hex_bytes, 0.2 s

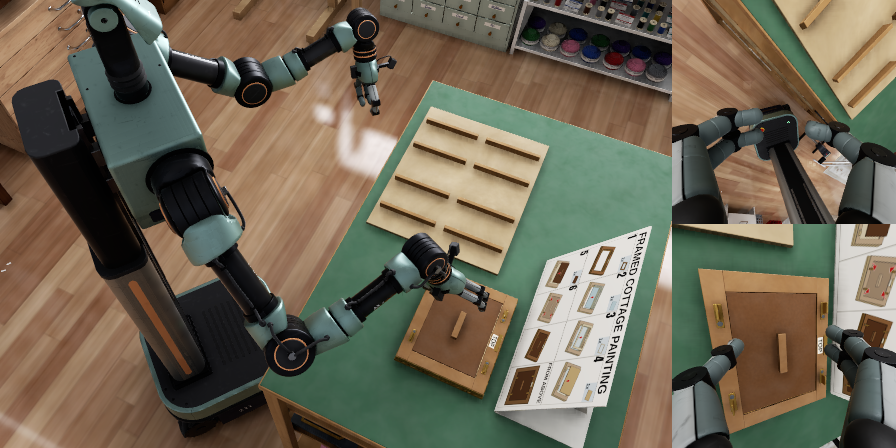R 256 1255 618, 43 90 6, 83 -38 -41, 91, tips 0 -54 146, 12 53 147, -12 54 147. L 70 1227 1174, 10 94 -32, 27 -33 -90, 41, tips 0 30 129, 12 -29 131, -12 -29 131. Base. Camera 2153, -2 84 55, 100 2 0

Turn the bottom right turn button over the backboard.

74B7AD7C07B37A47D645E800800800800800800800800800800800800800800800AC5800800800800800800800800800800800800
